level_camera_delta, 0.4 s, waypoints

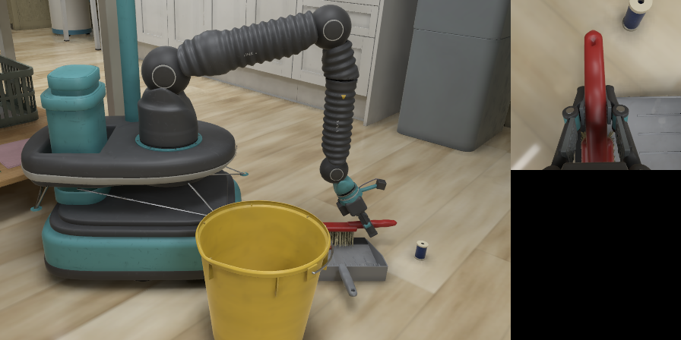R 370 743 1235, 56 83 3, 6 0 -100, 20. Camera 798, 2 42 91, 100 -4 0

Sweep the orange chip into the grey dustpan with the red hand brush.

R501499476500500501480
